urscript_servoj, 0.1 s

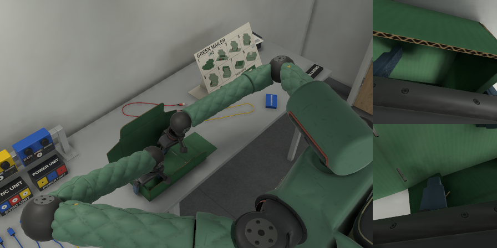R joints 76 37 -96 113 58 -67 84, 720 -18 46, 31 20 -93, -1 98 21, 0. L joints 93 40 -120 120 63 -65 86, 661 134 18, 23 2 -97, 4 100 3, 109. Torso joints 686. Base. Camera -109 674 1296, 50 -50 -71, -71 -70 0
servoj([1.3337, 0.6406, -1.6678, 1.9773, 1.0073, -1.1711, 1.4705]) # right
rq_move(255) # right
servoj([1.6303, 0.7047, -2.0870, 2.0945, 1.0941, -1.1394, 1.4953]) # left
rq_move(2) # left
set_torso([0.686])
set_base([0.000, 0.000, 0.0000])

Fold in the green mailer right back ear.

servoj([1.3336, 0.6428, -1.6670, 1.9777, 1.0080, -1.1694, 1.4689]) # right
rq_move(254) # right
servoj([1.6255, 0.6856, -2.0990, 2.0839, 1.0825, -1.1638, 1.5087]) # left
rq_move(0) # left
set_base([0.000, 0.000, 0.0004])
